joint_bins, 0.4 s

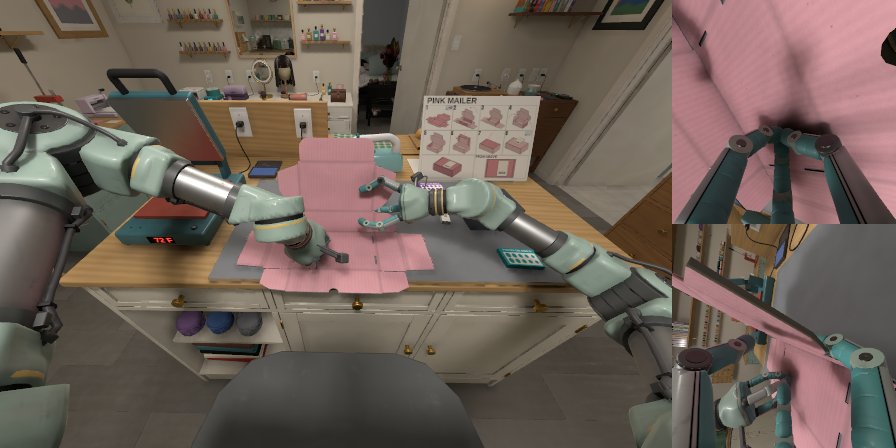R joints 65 47 -61 102 -85 44 -30, 573 -72 964, 34 88 -34, -34 -22 -92, 72, tips 0 -45 146, 37 20 146, -39 23 146. L joints 110 26 -114 127 -138 76 -90, 482 55 888, 48 -15 -86, -88 -7 -47, 0, tips 0 3 144, 5 -5 146, -4 -6 146. Torso joints 265. Base. Head 1 41. Camera 107 1 1309, 75 1 -66, 2 -100 0

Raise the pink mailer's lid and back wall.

99 141 132 160 107 80 113 125 128 128 128 129 130 129 128 128 128 127 128 128 128 127 128 128 85 128 128 128 128 128 128 128 128 128 128 128 128 128 128 128
